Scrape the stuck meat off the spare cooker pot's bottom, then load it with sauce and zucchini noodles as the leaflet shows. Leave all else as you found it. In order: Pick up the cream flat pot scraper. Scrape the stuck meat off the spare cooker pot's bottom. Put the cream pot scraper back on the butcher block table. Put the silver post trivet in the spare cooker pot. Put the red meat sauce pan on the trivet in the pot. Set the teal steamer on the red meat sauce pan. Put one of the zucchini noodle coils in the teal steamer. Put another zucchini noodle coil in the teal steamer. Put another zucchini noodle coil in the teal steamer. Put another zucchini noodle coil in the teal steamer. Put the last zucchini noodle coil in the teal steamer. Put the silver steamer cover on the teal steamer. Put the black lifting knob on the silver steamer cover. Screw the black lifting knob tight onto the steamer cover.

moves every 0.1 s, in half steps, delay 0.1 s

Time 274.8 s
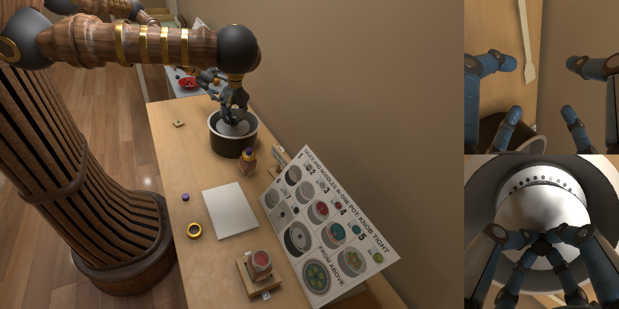C543 R505664484500600500455500589023t500479678i521500678m500522678r478500678e501549388 L491658549572565527513450586100t500560679i560500679m500440679r441500679e371577599

R498502499500596500500t499522487
R498502499501594498500t499522486e500512500
R498502499502594501500e500508500
R498502499502596501500
R498502499500596500500e499510502
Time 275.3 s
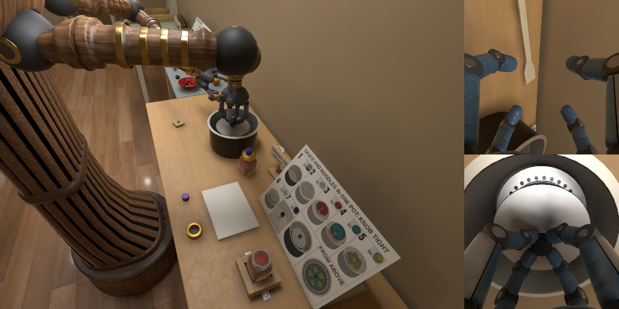C543 R505664484500600500541500591023t500479678i521500678m500522678r478500678e501550388 L491658549572565527513450586100t500560679i560500679m500440679r441500679e371578599

R500502497500594500500
R500502497500594500500e499510504
R500502497500596500500
R500502497500596500500e499512502
R500502497501594498500
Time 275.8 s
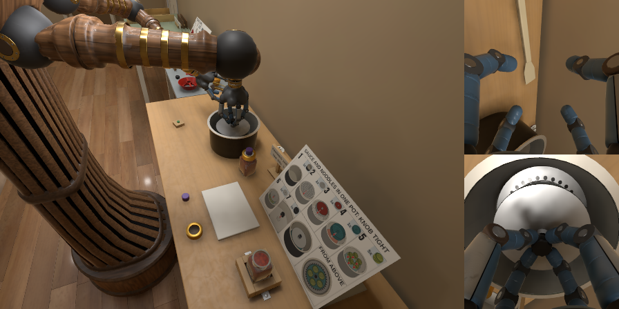C543 R505664484500600500597500524023t500480678i521500678m500522678r478500678e501552388 L491658549572565527513450586100t500560679i560500679m500440679r441500679e371577599

R500502497501594498500e500510497
R500502497502594501500
R500502497500594500500e499512502
R498502496500596500500e499510502
R498502496500596500500e496538489
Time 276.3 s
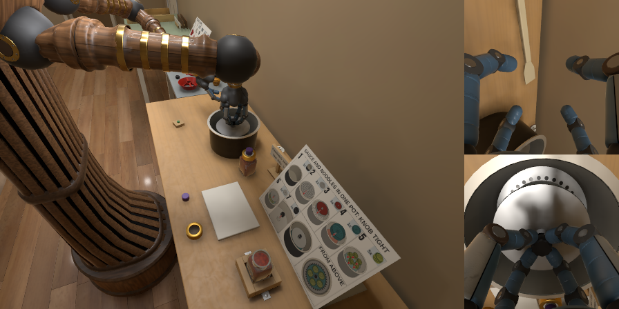C543 R505664484500600500573500432023t500480678i521500678m500522678r478500678e501554387 L491658549572565527513450586100t500560679i560500679m500440679r441500679e371577599

R498502496500584500500t499512493i484502492m502481490r517498491e493566481
R498502496500560500500t500501499i498500499m500498499r502500499
R498502496500536500500t500499500i501500500m500501500r499500500
R498502496500516500500t500499500i501500500m500501500r499500500
Rt500499500i501501500m499502500r498500500
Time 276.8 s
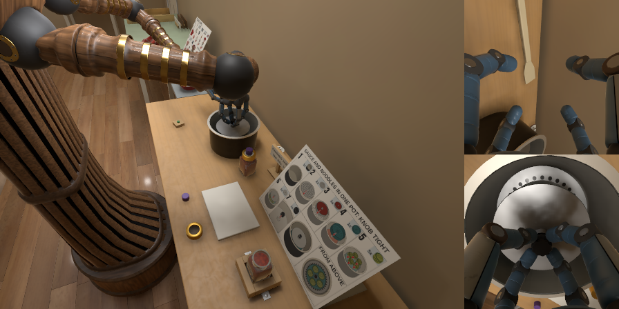C543 R505664484500600500533500406027t500477678i523499678m501524678r476501678e500562384 L491658549572565527513450586100t500560679i560500679m500440679r441500679e371577599

Rt500498500i502501500m499502500r498500500
Rt500492500i507501500m500507500r492499500
Rt500491500i508501499r494499500
Rt500494500i506500500r495500501
Rr498500501
